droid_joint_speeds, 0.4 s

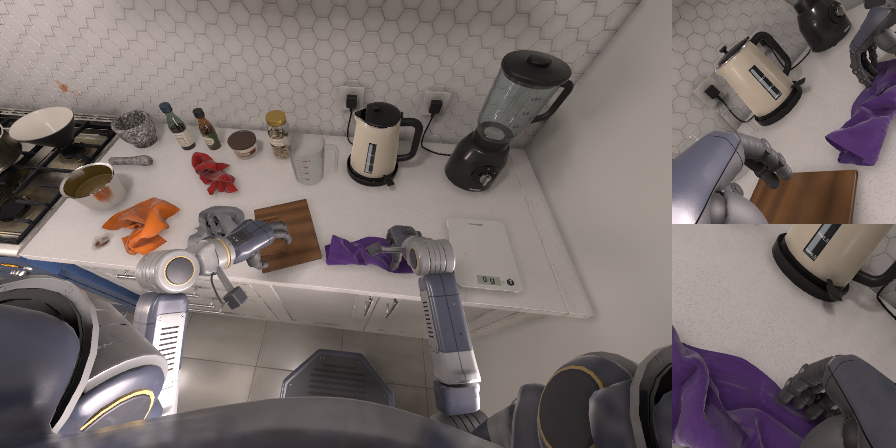R joints 26 -4 -37 106 -4 -66 10, 434 -118 449, -2 7 -100, 100 4 -1, 71, tips 15 3 125, 21 87 126, 4 91 125, -12 87 122, -27 88 109. L joints -28 -24 42 131 48 -69 -38, 355 178 556, 22 -14 -96, -81 52 -26, 60, tips 15 -9 124, 24 -85 125, 7 -85 126, -10 -40 66, -22 -39 60. Torso joints 724. Base. Head 6 57. Camera 100 8 1095, 54 5 -84, 10 -100 0

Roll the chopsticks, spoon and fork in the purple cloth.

[0.00, -0.03, 0.01, 0.03, -0.01, -0.02, -0.01, 0.49, 0.002, 0.016, -0.002, 0.000, -0.016, -0.004, 0.000, -0.016, -0.001, 0.000, -0.016, 0.000, 0.000, -0.018, 0.000, 0.00, 0.00, 0.00, 0.00, 0.00, 0.00, 0.00, 0.37, 0.000, 0.000, 0.000, 0.000, 0.000, 0.000, 0.000, 0.000, 0.000, 0.000, 0.000, 0.000, 0.000, 0.000, 0.000, 0.000, 0.000, 0.000, 0.000, 0.00, 0.00]
